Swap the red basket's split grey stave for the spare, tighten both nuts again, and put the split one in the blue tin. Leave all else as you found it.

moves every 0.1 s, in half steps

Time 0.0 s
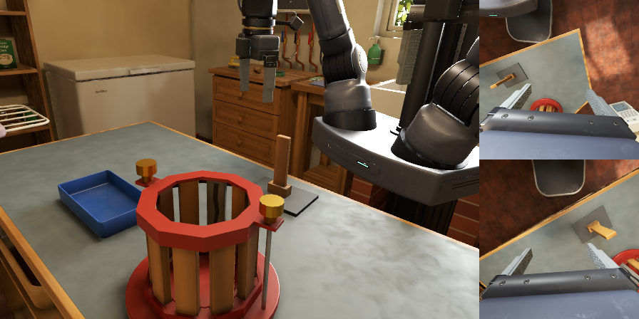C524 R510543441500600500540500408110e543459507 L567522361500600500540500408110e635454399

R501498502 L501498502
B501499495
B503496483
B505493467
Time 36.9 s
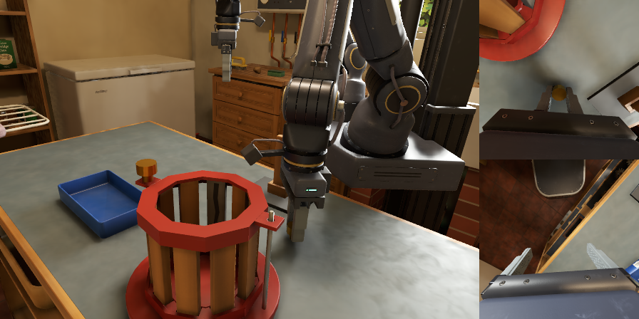C524 R492543498500600500499500400110e549459545 L527588373500600500491500600026e543465415

hold
hold
hold
hold
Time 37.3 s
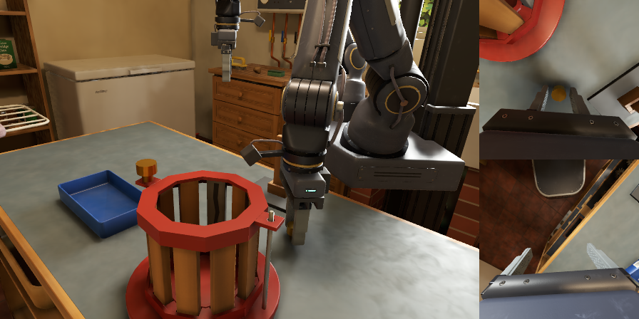C524 R492543498500600500499500400110e549459545 L527589373500600500491500600042e543466415

hold
L502484501
L502462501
L496440499500520500500
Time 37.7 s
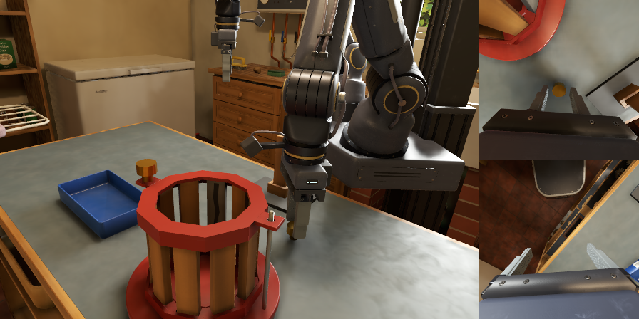C524 R492543498500600500499500400110e549459545 L527583373500600500493500600042e545464417

L482430495500550500500
L472432492500576500500
L467440489500594500500
L465446488500602500500
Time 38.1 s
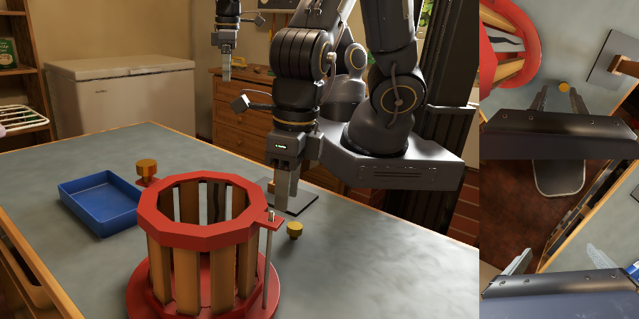C524 R492543498500600500499500400110e549459545 L520570371500600500550500587042e555458418

L465448488500600500500
L465448490500600500500
L465448490500602500500
L465450488498602501500
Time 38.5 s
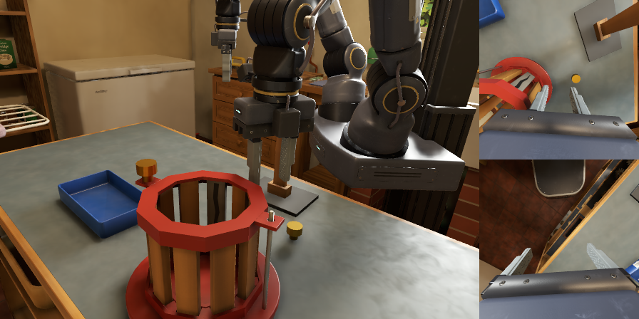C524 R492543498500600500499500400110e549459545 L513559368500600500596500529042e560457414

L465450488498604501500
L465454490500600500500
L464458490500602500500
L465464490500604500500
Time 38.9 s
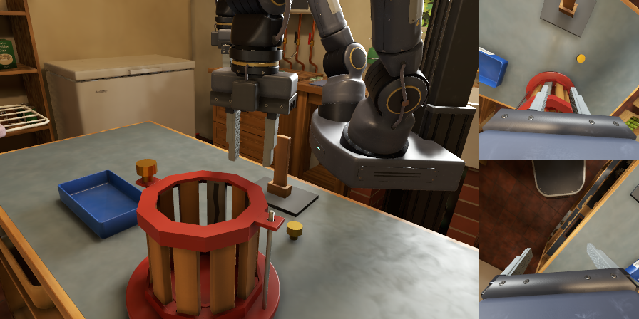C524 R492543498500600500499500400110e549459545 L505550365500600500590500456042e561458411

L465466490500602500500
L465472490500600500500
L465476490500602500500
L464478490500604500500
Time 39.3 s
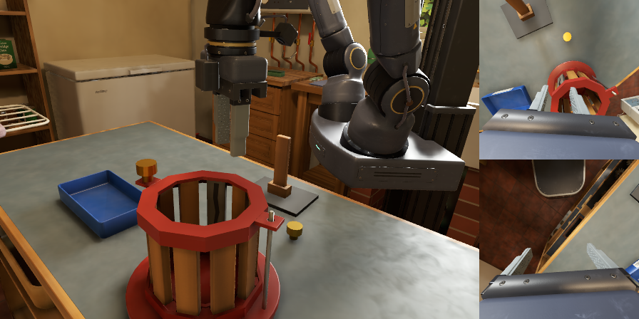C524 R492543498500600500499500400110e549459545 L497544363500600500536500407042e558461408

L465480490499602502500
L465484490499602502500
L465486490498602501500
L463488488500604500500
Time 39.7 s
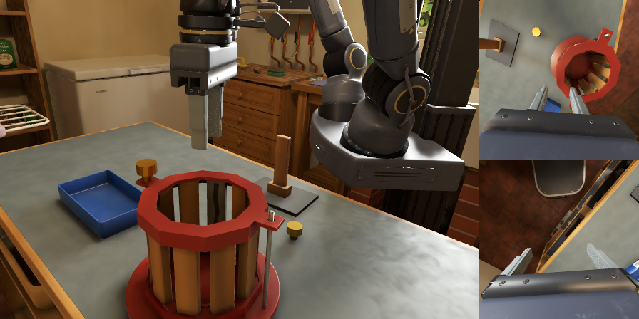C524 R492543498500600500499500400110e549459545 L489541360500600500462500407042e553464404

L463490488500604500500
L465492490498602501500
L466494492498600501500
L465496490498602501500
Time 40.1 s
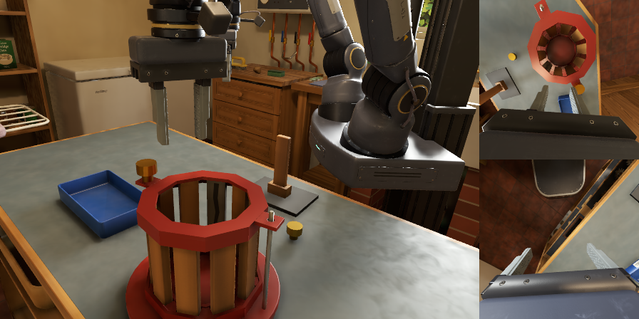C524 R492543498500600500499500400110e549459545 L481540357500600500409500458042e548470400

L465498490500602500500
L465498490500602500500
L465498490499602502500
L468498491499592502500
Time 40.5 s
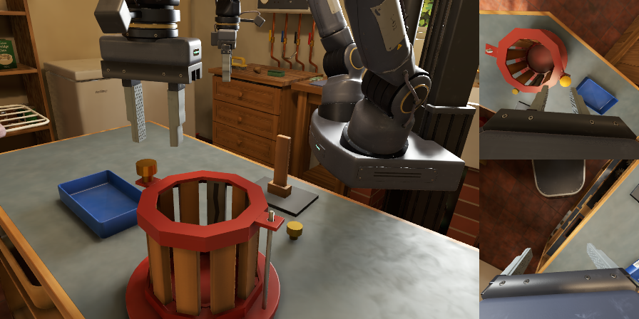C524 R492543498500600500499500400110e550459545 L473540355500600500405500532042e542476395

L475496493500572500500
L486498496500544500500
L496498499498522501500
hold
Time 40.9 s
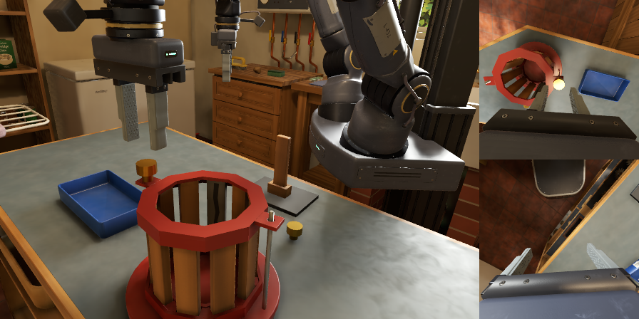C524 R492543498500600500499500400110e550459545 L470540354500600500418500557042e539481393

hold
hold
hold
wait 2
L501512502500510500500
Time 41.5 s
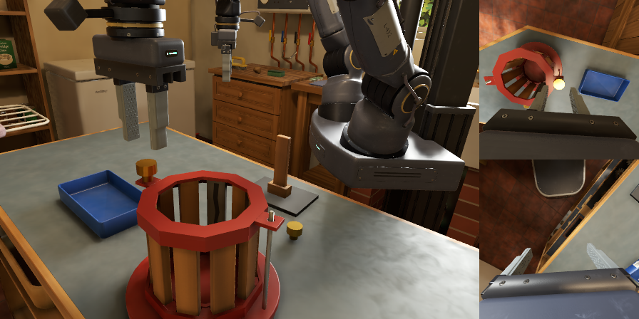C524 R492543498500600500499500400110e550459545 L470541354500600500418500557042e539481393

L501526502500524500500
L502538501500532500500e495506497
L502538501500534500500
L502534501500530500500
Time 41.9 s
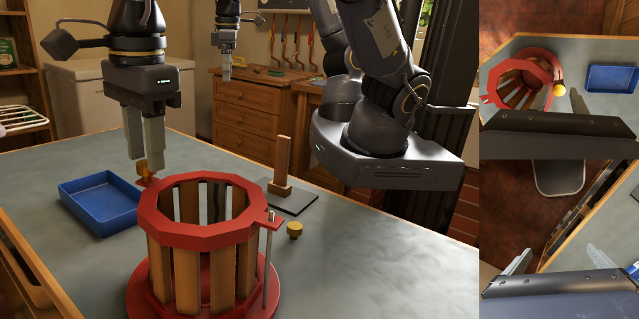C524 R492543498500600500499500400110e550459545 L470549354500600500433500575042e538482393

L502528501501524502500
L502514501
L501502502500504500500
hold
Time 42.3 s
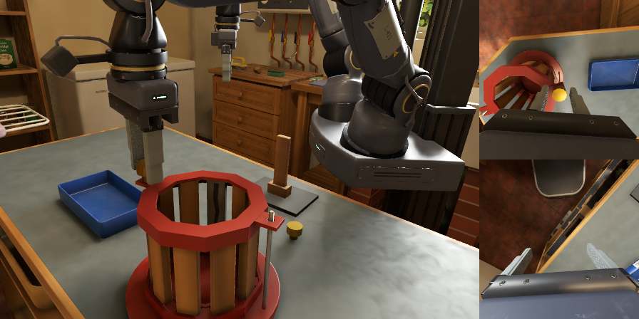C524 R492543498500600500499500400110e550459545 L470552353500600500440500580042e539482392

hold
L503496503500500500474
hold
hold
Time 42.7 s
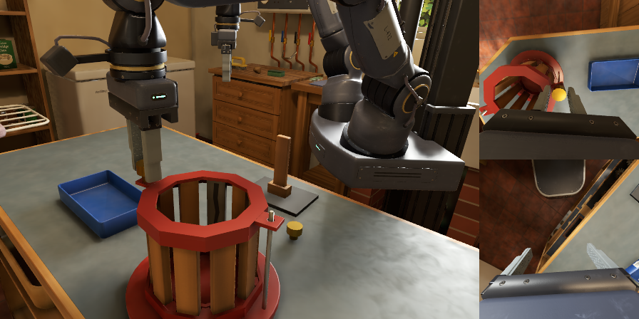C524 R492543498500600500499500400110e550459545 L470552354500600500440500580027e538483392

L502498501
hold
hold
L502498501500492500500
L502498501500454500500
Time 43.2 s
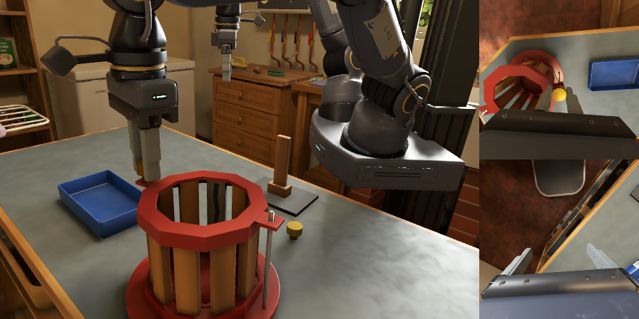C524 R492543498500600500499500400110e550459545 L470552353500600500438500578026e538483392

L502498501500412500500
L502498501500390500500
L502498501500388500500
L502498501500388500500
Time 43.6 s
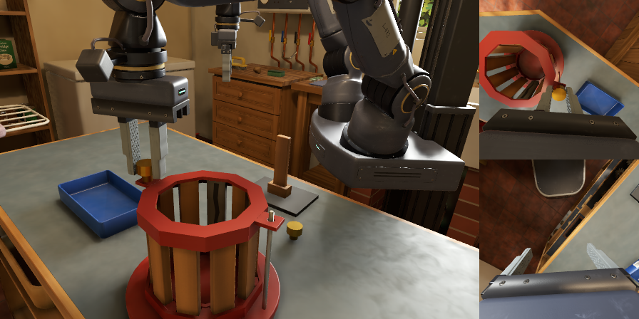C524 R492543498500600500499500400110e550459545 L470552353500600500402500517026e537482394

L502498501500386500500
L502498501500384500500
L502498501500386500500
L502498501500388500500
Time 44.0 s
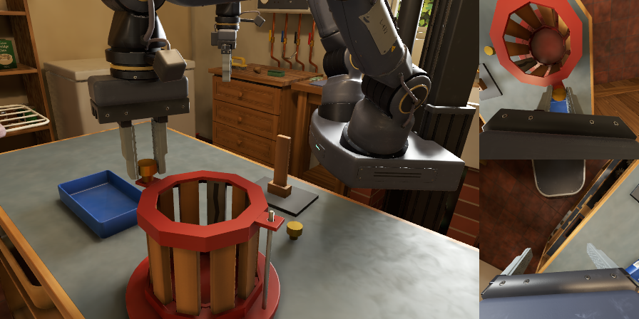C524 R492543498500600500499500400110e550459545 L470552353500600500421500438026e535481397

L502498501500388500500
L502498501500386500500
L502498501500386500500e485502519
L502498501500386500500
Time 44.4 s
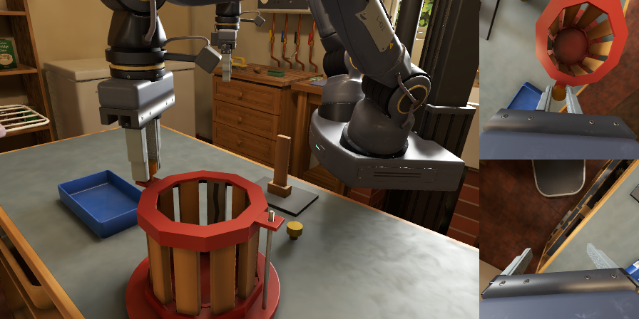C524 R492543498500600500499500400110e550459545 L470551354500600500492500400026e533481400

L502498501500386500500
L502498501500388500500
L502498501500386500500
L502498501500386500500
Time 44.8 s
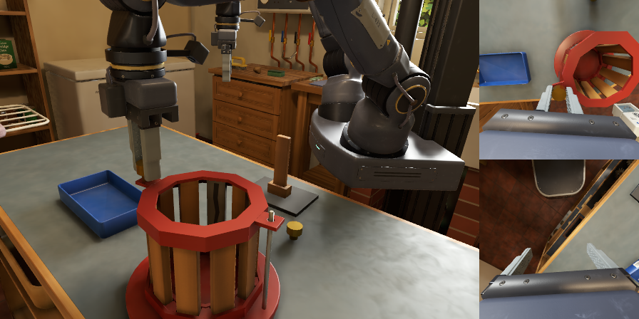C524 R492543498500600500499500400110e550459545 L470551354500600500569500428026e531482403

L502498501501388502500
L502498501501386502500
L502498501500388500500
L502498501500386500500
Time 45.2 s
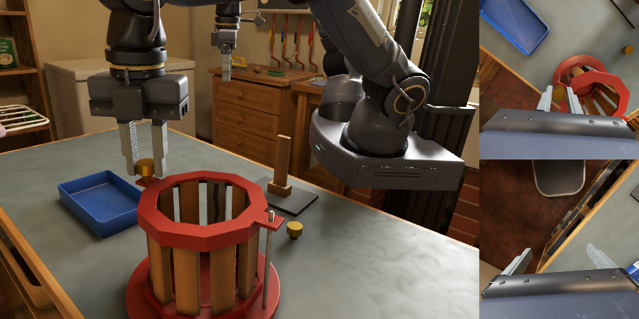C524 R492543498500600500499500400110e550459545 L470551354500600500600500502026e529482405

L502498501501386502500
L502498501501388502500
L502498501500386500500e484510515
L502498501500384500500
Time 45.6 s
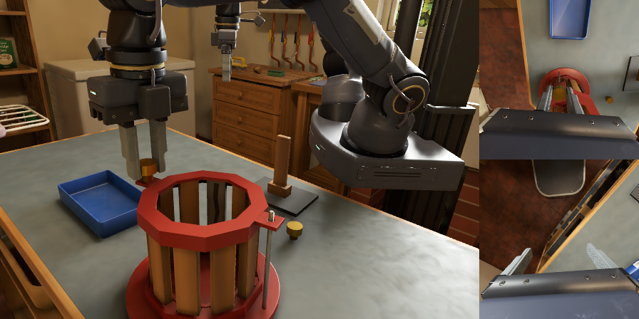C524 R492543498500600500499500400110e550459545 L470551354500600500565500576026e526483408

L502498501500394500500
L502498501500434500500
L502498501500476500500
L502498501500496500500
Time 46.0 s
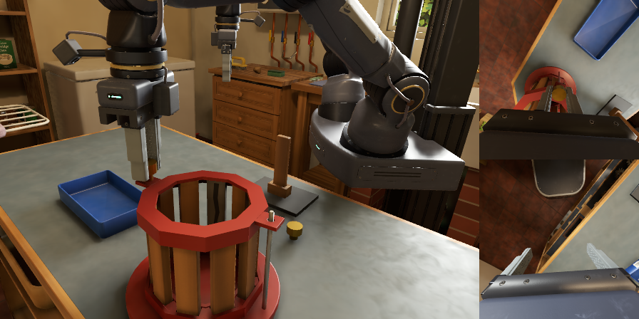C524 R492543498500600500499500400110e550459545 L470551354500600500521500598026e525484410

hold
L502498501500500500512
L502498501500506500500
L502498501500518500500
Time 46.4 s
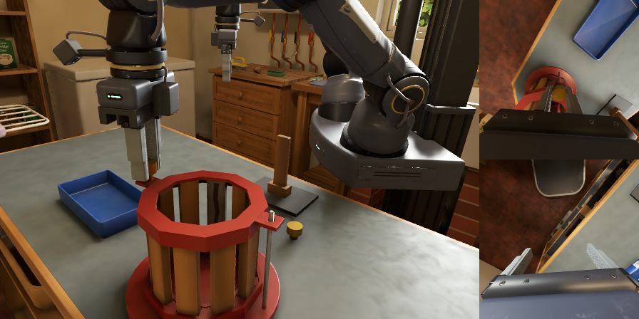C524 R492543498500600500499500400110e549459545 L470551354500600500523500597027e525484410

L502498501500558500500
L502498501500598500500
L502498501500616500500
L502498501498622501500
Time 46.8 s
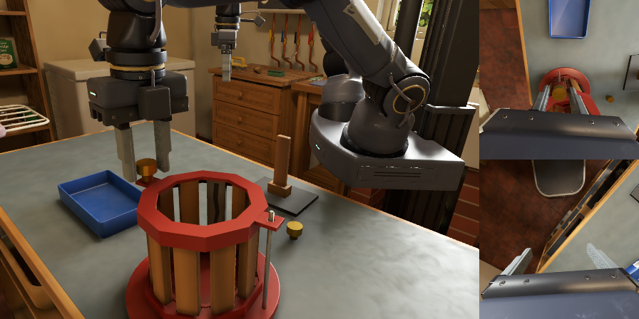C524 R492543498500600500499500400110e549459545 L470552353500600500581500559038e527483407

L501498504498622501500e508498491
L501498504500622500500
L501498504500622500500
L502496501500620500500
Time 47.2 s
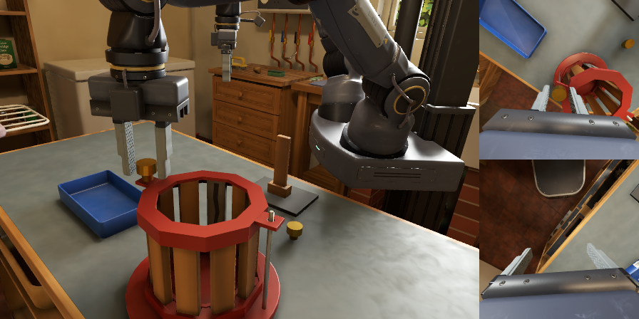C524 R492543498500600500499500400110e550459545 L470552354500600500596500473038e529482405

L503496503500620500500
L502498501500622500500
L502498501500620500500
L502496501498620501500
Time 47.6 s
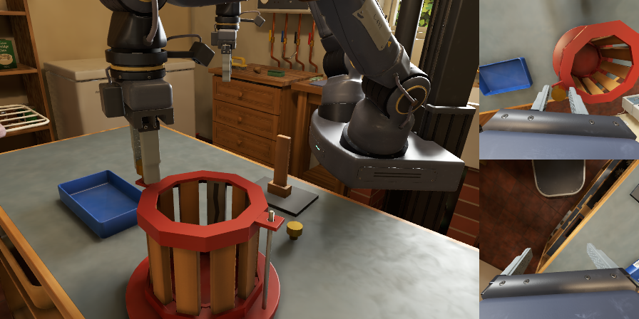C524 R492543498500600500499500400110e550459545 L470552353500600500539500408038e532482401

L501496504498622501500
L501498504500620500500e503502491
L502498501500622500500
L502498501500620500500
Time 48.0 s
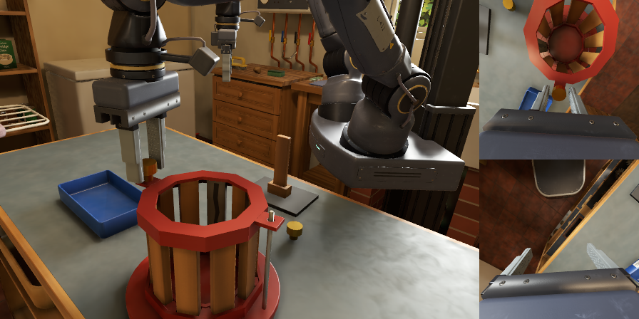C524 R492543498500600500499500400110e550459545 L470551353500600500453500412038e534481399

L502498501498622501500
L501498502498622501500
L503498503500620500500
L501496504500622500500
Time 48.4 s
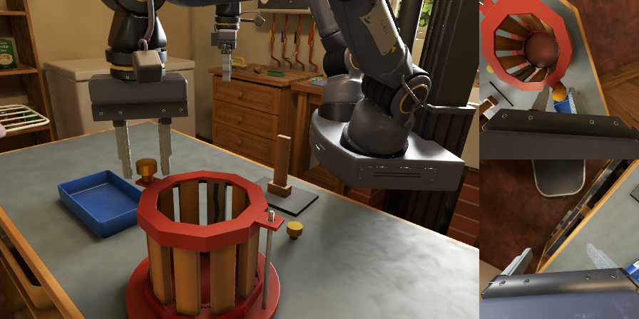C524 R492543498500600500499500400110e550459545 L470552354500600500402500482038e536482396

L502496501498622501500
L502498501498620501500
L502498501500622500500
L501498504500616500500
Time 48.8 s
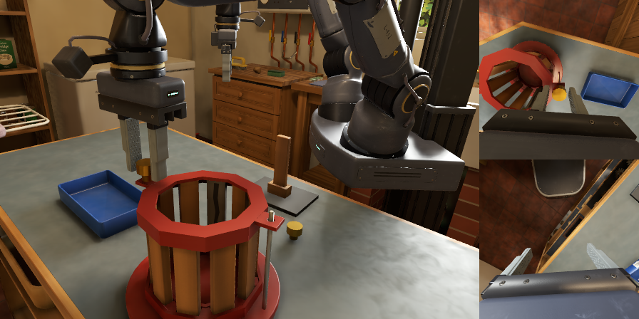C524 R492543498500600500499500400110e550459545 L470551353500600500424500565038e538482392

L501498504500572500500
L502498501500526500500
L502498501
hold
L503498503500498500478
